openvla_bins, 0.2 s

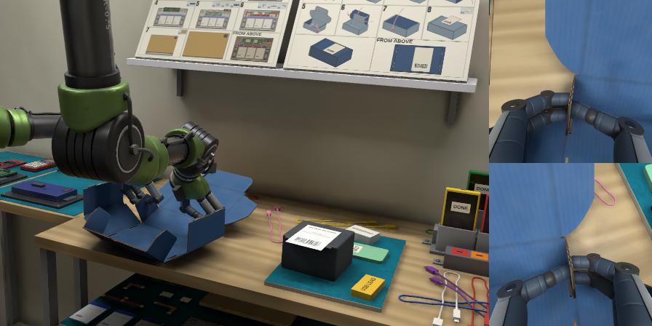R -86 143 1232, 31 83 46, 77 6 -63, 0, tips 0 -7 127, 12 7 130, -12 7 129. L -249 106 1345, 11 79 60, 83 26 -50, 0, tips 0 7 128, 12 -7 130, -12 -7 129. Base. Camera 1308, 5 -97 -24

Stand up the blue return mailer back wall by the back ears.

125 129 123 150 133 112 0 128 128 128 128 128 128 128 128 128 125 129 123 150 133 112 0 128 128 128 128 128 128 128 128 128 128 128 128
